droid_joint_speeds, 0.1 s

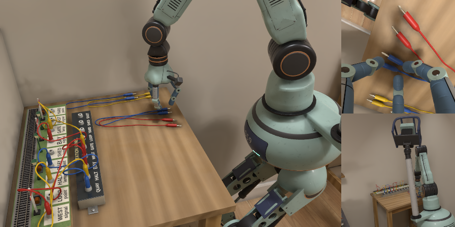R joints 22 13 125 6 35 -23, 323 -142 48, -4 1 -100, 100 -6 -4, 29, tips 0 -34 147, 15 9 147, -15 9 147. Torso joints 193. Base. Camera 557 744 612, -24 -80 -55, -96 29 0

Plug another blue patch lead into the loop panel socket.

[-0.04, 0.16, 0.04, 0.00, -0.20, -0.25, 0.79, 0.000, 0.000, 0.000, 0.000, 0.000, 0.000, 0.000, 0.000, 0.000, 0.000, 0.000, 0.000, 0.00]
